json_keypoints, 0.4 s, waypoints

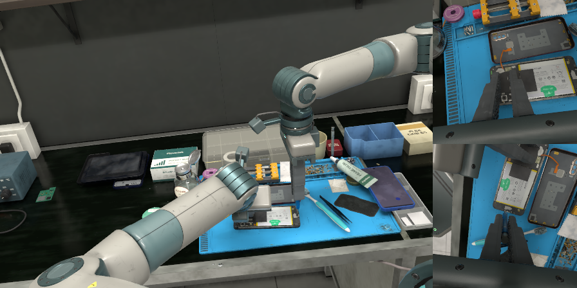R 505 -241 86, 0 -1 -100, 73 -68 0, 10. L 609 -169 26, 40 -49 -77, -78 -63 0, 16. Camera 71 391 690, 63 -58 -51, -72 -68 -12
{"right": {"points": [505.3, -240.2, 205.6, 494.2, -230.6, 85.6, 516.3, -251.1, 85.7]}, "left": {"points": [561.2, -109.6, 119.2, 594.7, -180.0, 26.2, 623.1, -157.3, 26.3]}}

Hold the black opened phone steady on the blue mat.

{"right": {"points": [505.3, -240.6, 215.7, 497.3, -234.6, 95.7, 513.1, -247.6, 95.7]}, "left": {"points": [561.5, -109.6, 118.2, 594.9, -179.8, 25.0, 623.3, -157.1, 25.1]}}
